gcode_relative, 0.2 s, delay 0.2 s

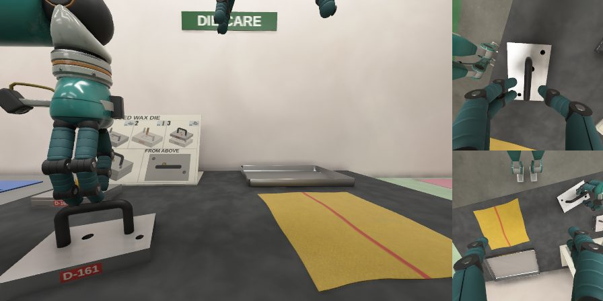R 440 -13 356, 0 0 -100, 0 100 0, 126, tips 0 -75 146, 12 74 147, -12 74 147. L 377 240 102, 0 0 -100, 87 50 0, 34, tips 0 26 145, 12 -25 147, -12 -25 146. Base. Camera 195 14 178, 98 16 -10, 16 -99 0

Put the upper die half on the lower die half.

T2 G91 G1 X0.1 Y0.1 Z-6.3 A0.2 B0.3 C0.0 S11.0
T2 M100 (thumb) 0.0 -4.1 0.0
T2 M100 (index) 0.0 2.1 -0.6
T2 M100 (middle) 0.0 2.8 -0.4
